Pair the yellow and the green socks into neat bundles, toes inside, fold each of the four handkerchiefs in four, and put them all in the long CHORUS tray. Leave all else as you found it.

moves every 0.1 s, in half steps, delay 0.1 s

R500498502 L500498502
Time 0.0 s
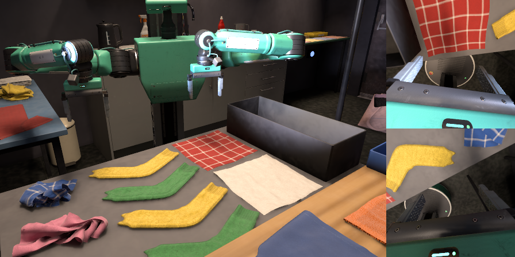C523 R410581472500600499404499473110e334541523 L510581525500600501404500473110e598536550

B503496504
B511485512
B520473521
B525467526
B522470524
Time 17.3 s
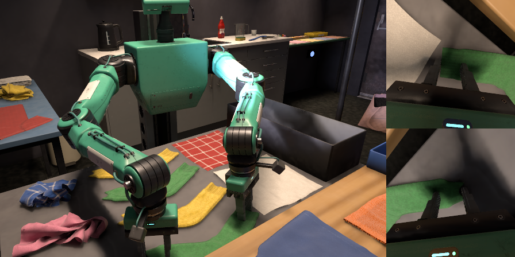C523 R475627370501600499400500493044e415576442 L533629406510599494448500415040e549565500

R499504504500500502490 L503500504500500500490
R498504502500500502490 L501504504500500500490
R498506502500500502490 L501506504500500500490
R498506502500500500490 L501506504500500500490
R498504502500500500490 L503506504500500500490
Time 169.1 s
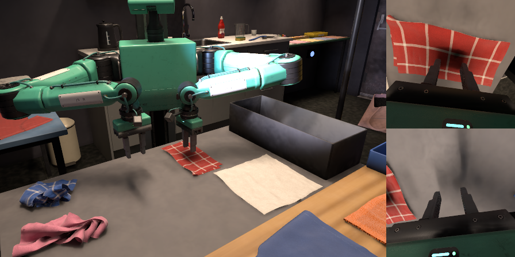C523 R450608456500600500417500444040e358563465 L494623490499600500444499583040e583550510

L500520502
L498510502
hold
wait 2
L500502500
L500508500
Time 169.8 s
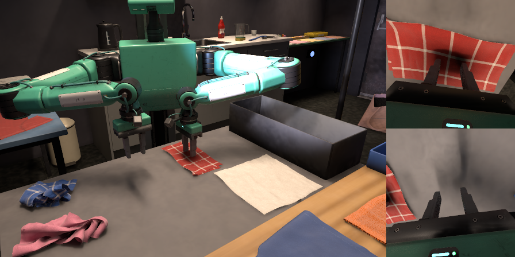C523 R449608456500600500417500444040e358563465 L493627491500600500444500583040e582553509

L500512502
L500514502
L500512502
L500508502
L500506502
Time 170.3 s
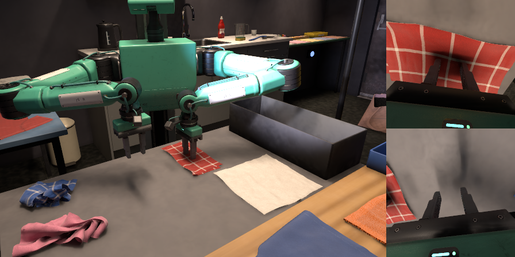C523 R449608456500600500417500444040e358562465 L493629490500600500444500583040e582555509

hold
hold
L500504502
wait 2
L500504502498500500490
L500504502498500500490
L502504502500500500490
L502504502500500500490
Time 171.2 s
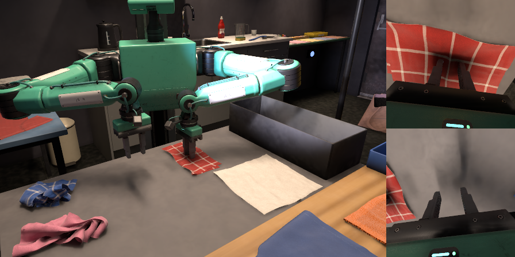C523 R449608456500600500417500444040e358563465 L493629490500600500444500583030e582555509

L502504502500500500490
L500504502500500500490
L500504502500500500494
L500504502500500500494
hold
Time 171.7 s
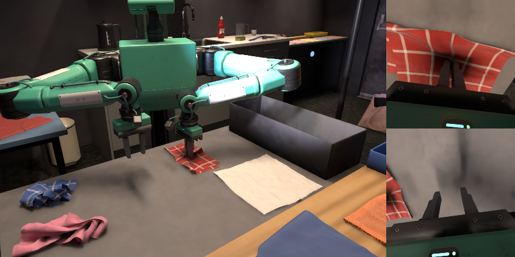C523 R449608456500600500417500444040e358563465 L493629490500600500444500583005e583555509

hold
hold
L500504502500500500490
hold
hold
hold
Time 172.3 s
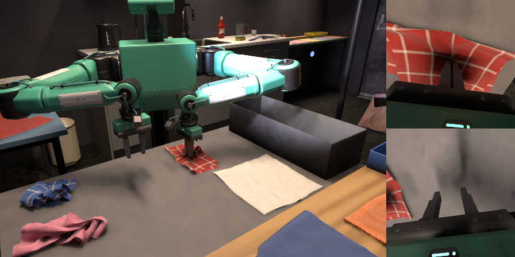C523 R449608456500600500417500444040e358563465 L493629490500600500444500583002e582555509

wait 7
L502494502
L501482504
L501468504
L500456502
L500450502
L500450502
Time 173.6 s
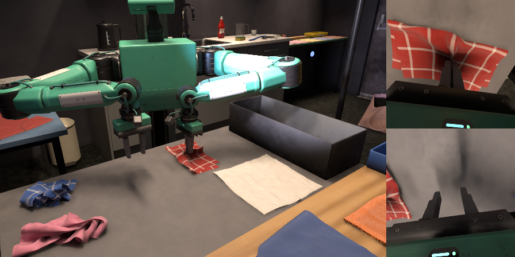C523 R450608456500600500417500444040e358563465 L494624490500600500444500583002e583552509

L498452502
L501452504
L501450504498502498500
L503452504e501468506
L503452504500500500500e503470508
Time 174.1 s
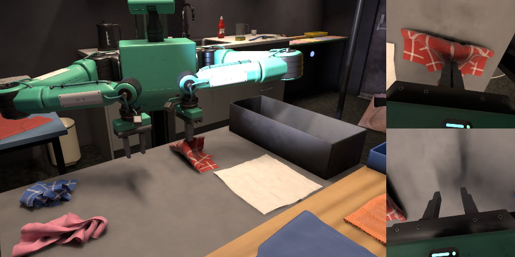C523 R450608456500600500417500444040e358563465 L494611491500600500444500583002e584546510

L505452505e504474509
L507452505
L509454505
L509458505
L507462505
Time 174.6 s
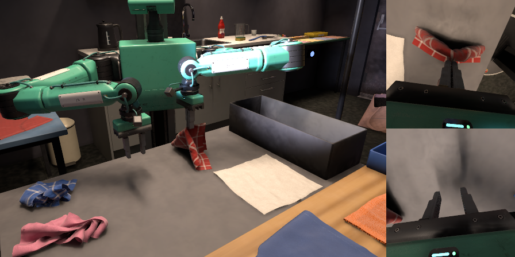C523 R450608456500600500417500444040e358563465 L495598491500600500444500583002e585537514

L507470505
L505480505
L503490504
hold
hold
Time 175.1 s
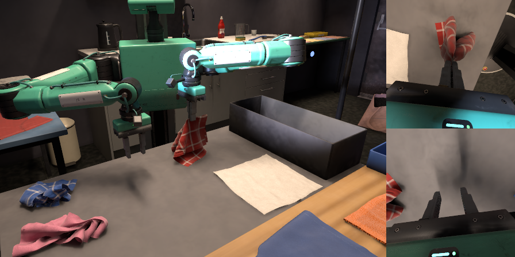C523 R450608456500600500417500444040e358563465 L497593492500600500444500583002e586535515

hold
hold
hold
hold
hold
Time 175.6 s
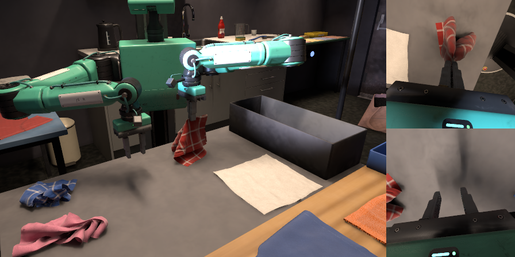C523 R450608456500600500417500444040e358563465 L497593492500600500444500583002e586535515

hold
hold
hold
hold
hold
L507506507
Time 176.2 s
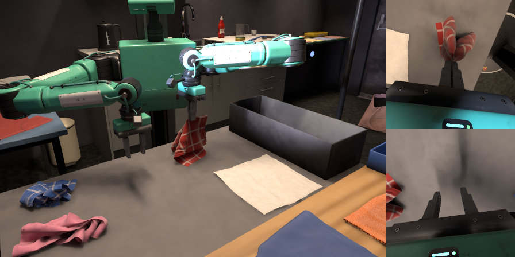C523 R450608456500600500417500444040e358563465 L497593492500600500444500583002e586535515

L519514513
L528526519
L532534523
L533540525
L533540525e527520528
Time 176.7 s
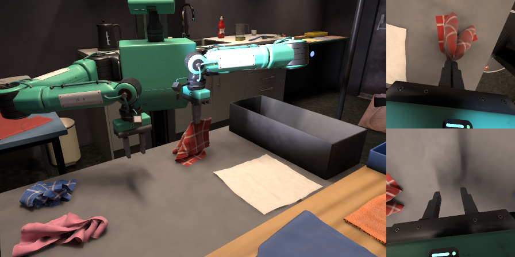C523 R450608456500600500417500444040e358563465 L501598495500600500444500583002e591539519

L530542523
L530542523
L530544521
L528544519
L525546518
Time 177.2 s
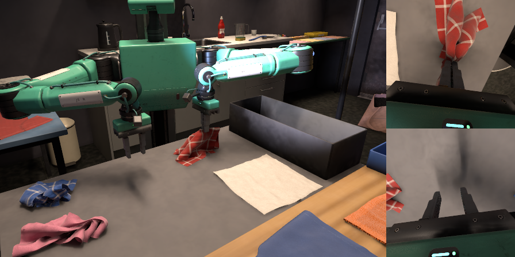C523 R450608456500600500417500444040e358563465 L510609501500600500444500583002e599545526

L525546518
L523542516
L519536515
L514528512
L510520508
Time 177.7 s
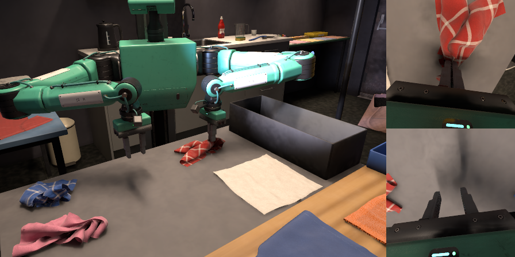C523 R450608456500600500417500444040e358563465 L516620505500600500444500583002e604552533

hold
hold
hold
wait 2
L498500500
hold
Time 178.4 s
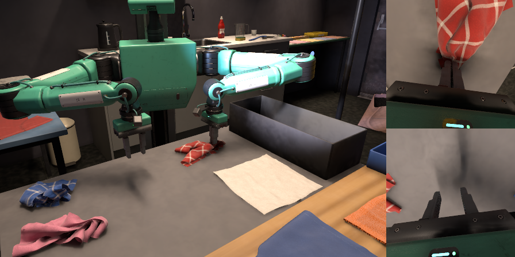C523 R450608456500600500417500444040e358563465 L517623506500600500444500583002e604554534

hold
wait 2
L498498502500500500528
hold
hold
L500498500
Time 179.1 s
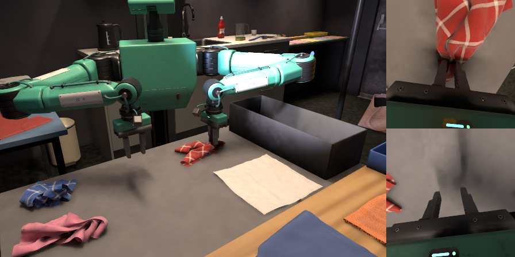C523 R450608456500600500417500444040e358563465 L517623506500600500444500583026e604554534

hold
hold
hold
L500484502500496500500
L502466502500492500500e501474504
L504448499500488498500e501464504
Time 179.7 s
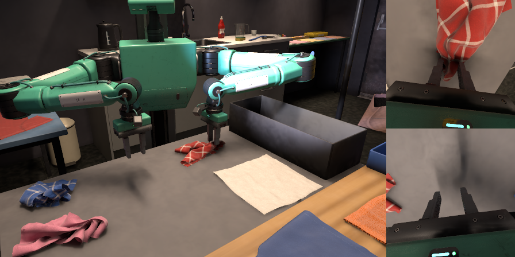C523 R450608456500600500417500444040e358563465 L517621505500600500443500582030e604554534

L505440493500486498500
L506444479500480500500
L508454464500474500500
L508466452500472500500
L506474444500476500500
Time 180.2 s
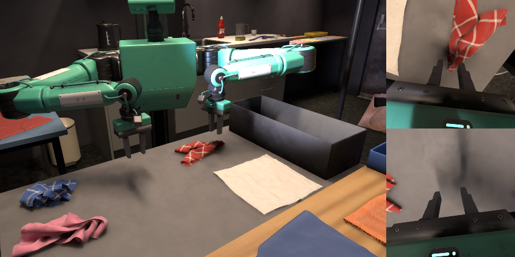C523 R450608456500600500417500444040e358562465 L519608500501600500429500571030e604546535

L504480444500480500500
L501484451498484500500
L502488463498488500500
L502492475
L502496487500498500500
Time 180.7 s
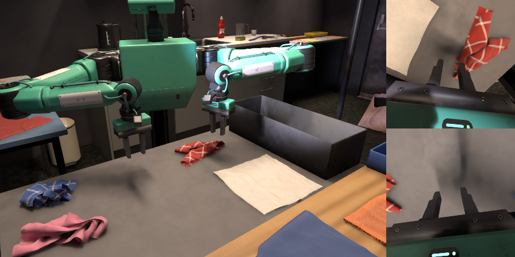C523 R450608456500600500417500444040e358562465 L520604487500600500419500559030e602544531

L499498496500498500500
hold
hold
L494500499500492500500
L487502494500484500500e489494486
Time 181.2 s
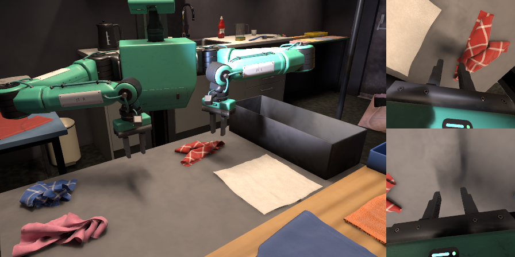C523 R450608456500600500417500444040e358562465 L520604486500600500419500558030e601544530

L480504489500474500500
L475506486500466500500
L471506487498462500500
L473506486498462500500
L474508488500464500500
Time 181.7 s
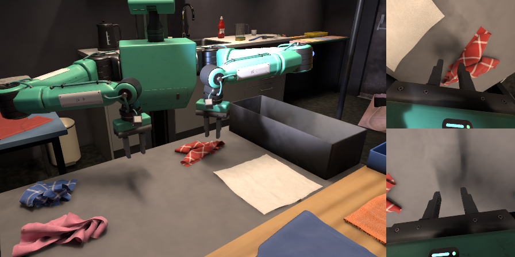C523 R450608456500600500417500444040e358563465 L514606482500600500406500534030e597543525

L476508488500464500500
L476508490500464500500
L478508492500464502500e482498481
L478510492500462502500
L480508491498462500500
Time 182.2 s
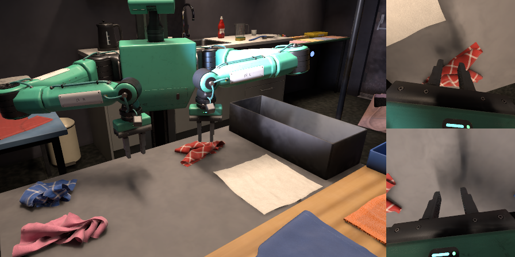C523 R450608456500600500417500444040e358563465 L508609479500600500400500502030e592544519

L481510493498464500500
L481510493500464500500
L479514494500464500500
L477516494500464500500
L475520494498462500500
